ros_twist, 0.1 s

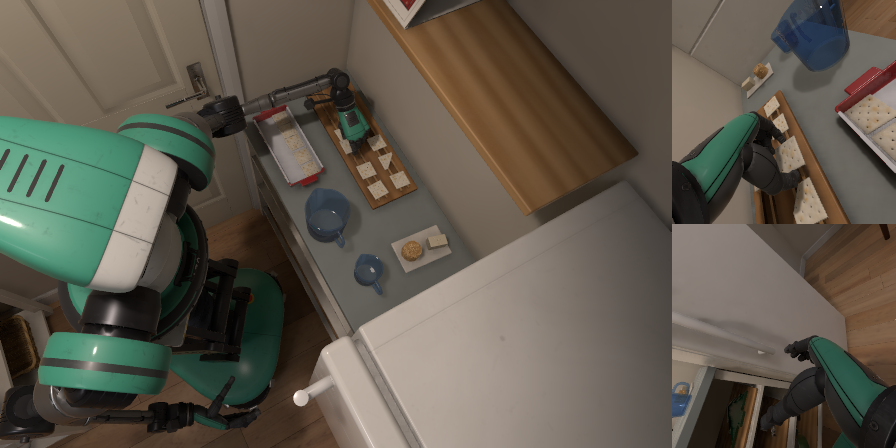R 187 -235 766, 68 73 -11, 66 -67 -36, 96, tips 15 -12 123, 21 106 124, 4 106 125, -13 107 122, -28 104 102. L 405 525 897, 8 6 -100, -54 84 0, 30, tips 15 -15 124, 15 -76 125, 6 -44 71, -10 -41 63, -22 -40 57. Base. Camera 348 -225 2089, 3 37 -93, 99 9 7

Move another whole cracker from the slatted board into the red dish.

right_twist: {linear: {x: 0.000, y: 0.000, z: 0.000}, angular: {x: 0.00, y: 0.00, z: 0.00}}
right_gripper: {position: 0.096}
right_thumb: {thumb_x: 0.000, thumb_y: 0.000, thumb_z: 0.000}
right_index: {index_x: 0.000, index_y: 0.000, index_z: 0.000}
right_middle: {middle_x: 0.000, middle_y: 0.000, middle_z: 0.000}
right_ring: {ring_x: 0.000, ring_y: 0.000, ring_z: 0.000}
right_little: {little_x: 0.000, little_y: 0.000, little_z: 0.000}
left_twist: {linear: {x: -0.249, y: 0.010, z: 0.010}, angular: {x: 0.05, y: 0.06, z: 0.05}}
left_gripper: {position: 0.015}
left_thumb: {thumb_x: 0.000, thumb_y: 0.000, thumb_z: 0.000}
left_index: {index_x: 0.000, index_y: 0.000, index_z: 0.000}
left_middle: {middle_x: 0.000, middle_y: 0.000, middle_z: 0.000}
left_ring: {ring_x: 0.000, ring_y: 0.000, ring_z: 0.000}
left_little: {little_x: 0.000, little_y: 0.000, little_z: 0.000}
cmd_vel: {linear: {x: 0.000, y: 0.000}, angular: {z: 0.00}}
